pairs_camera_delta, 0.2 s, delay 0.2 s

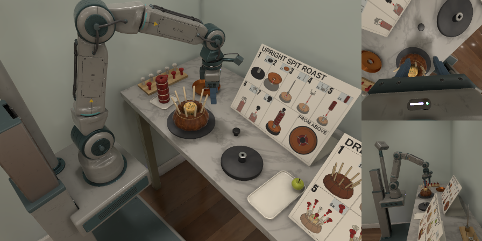R 123 -93 989, 12 76 64, -16 65 -74, 60. Base. Camera 786, -7 -74 -67

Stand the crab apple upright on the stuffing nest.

position x=+71 y=+63 z=-51 rotation rx=-0.8 ry=+11.3 rz=+5.0 grip=-3 | base forward=+0 left=+0 turn_left=+0.0
